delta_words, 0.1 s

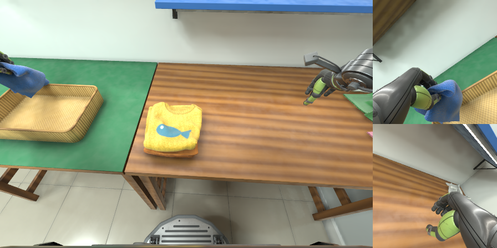R 416 365 409, 0 99 13, 54 -11 84, 35, tips 15 22 124, 21 72 126, 4 72 126, -12 72 122, -28 75 109. L -628 320 501, 3 92 39, -4 39 -92, 4, tips 15 -39 124, 21 -60 126, 3 -56 126, -13 -51 122, -27 -52 109. Base. Head 0 52. Camera 491, 0 78 62, 100 0 0

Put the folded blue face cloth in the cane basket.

R right 0 tipaway 0t500500501i500500500m500500500l500500500 L left 7 down 18 away 11 tipaway 1 close 4t505460477i498526488m502513493r500502499l500499500 B500500500 E501500
